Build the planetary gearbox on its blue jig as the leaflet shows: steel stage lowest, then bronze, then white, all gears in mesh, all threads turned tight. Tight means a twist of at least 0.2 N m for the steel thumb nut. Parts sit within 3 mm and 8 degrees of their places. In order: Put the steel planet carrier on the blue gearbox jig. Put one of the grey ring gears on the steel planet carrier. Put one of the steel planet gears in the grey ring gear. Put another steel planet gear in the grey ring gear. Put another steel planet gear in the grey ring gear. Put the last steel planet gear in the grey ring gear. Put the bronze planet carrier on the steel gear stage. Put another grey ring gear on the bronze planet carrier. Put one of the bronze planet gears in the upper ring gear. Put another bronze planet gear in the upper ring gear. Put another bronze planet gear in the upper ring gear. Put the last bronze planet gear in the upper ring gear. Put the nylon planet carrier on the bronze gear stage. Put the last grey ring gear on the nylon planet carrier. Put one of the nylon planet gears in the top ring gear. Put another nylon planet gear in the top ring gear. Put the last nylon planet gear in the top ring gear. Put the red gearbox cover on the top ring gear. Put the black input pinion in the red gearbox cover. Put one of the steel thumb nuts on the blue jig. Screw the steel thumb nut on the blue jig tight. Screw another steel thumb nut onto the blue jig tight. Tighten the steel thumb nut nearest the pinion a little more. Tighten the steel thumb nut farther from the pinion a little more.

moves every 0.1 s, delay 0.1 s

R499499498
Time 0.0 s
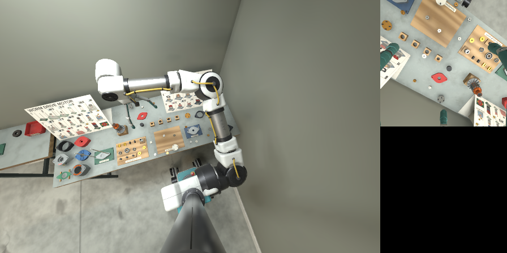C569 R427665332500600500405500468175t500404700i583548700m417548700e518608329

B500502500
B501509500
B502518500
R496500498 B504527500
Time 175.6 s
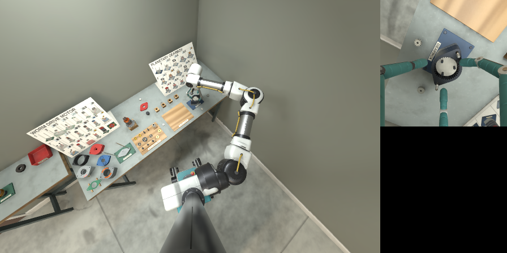C570 R512729401506600506438499578068t500459699i535520699m465520699e579646339

R522503473498508502500t500506500i494497500m506497500
R525512471498509503500i496498500m504498500e532506485
R524520472498509503500t500506500i495497500m505497500
R521526475498510503500t500509500i496497500m504497500
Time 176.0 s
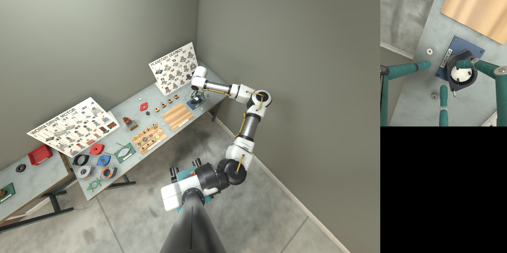C570 R518728393504600504444499583054t500467699i529517699m471517699e589647335

R518531479498509503500t500506500i494496500m506496500
R513533485498509502500t500504500m508495500
R508533490498508502500t500504500i496498500m504498500
R504528494i496498500m504498500
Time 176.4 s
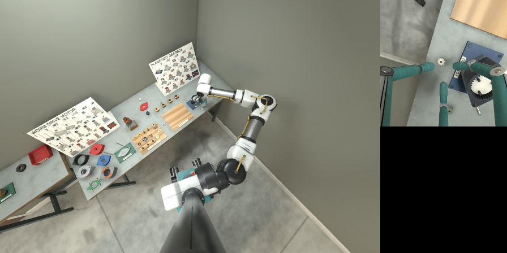C570 R525740386501600501454499589037t500475699i522513699m479512699e596651331

R502522496499504501500t500501500i499499500m501499500
R500513498t500504499i493496498m508495498
R500506498t500501500i499499500m501500500
Rt500504499i495497499m505498499
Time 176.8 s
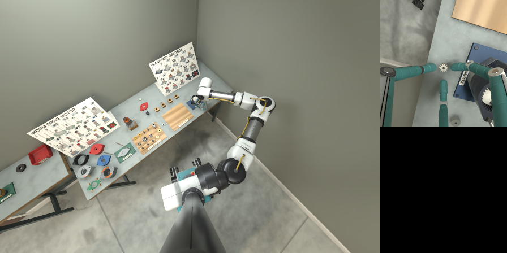C570 R525746385500600500458500591030t500478699i519511699m482510699e597654331

Rt500509498i489494497m510494497
Rt500499501i501501501m498501501
Rm494503502
R499502499t500494502
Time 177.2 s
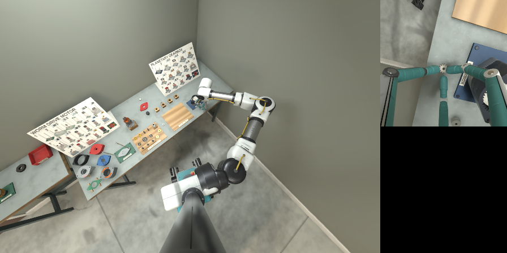C570 R525747385500600500458500591018t500482699i513508698m488507698e597655331

R500509499
R500515499e497504502
R500516499
R500513499
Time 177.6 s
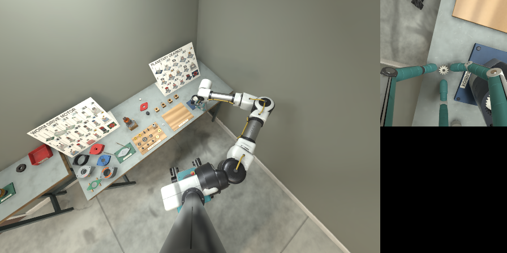C570 R525750385500600500458500591029t500479700i518510700m482510700e597655331

R499507499
hold
hold
Rt500505500i496497500m505497500
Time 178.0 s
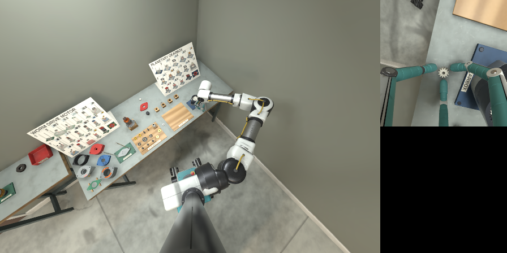C570 R525753385500600500458500591029t500479700i518510700m482510700e596656331

hold
Rt500506500i496497500
Rt500506500i495498500m505497500
Rt500506500i495498500
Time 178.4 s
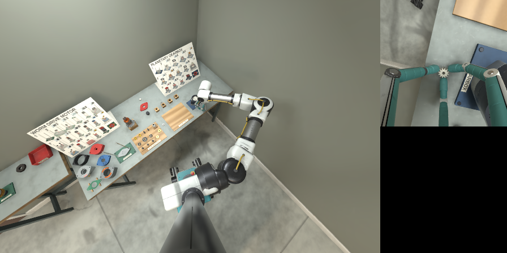C570 R525753385500600500458500591018t500485700i514508700m487508700e596656331

Rt500502499i497499499m503498499
Rt500504498i495496497m506496497
hold
hold
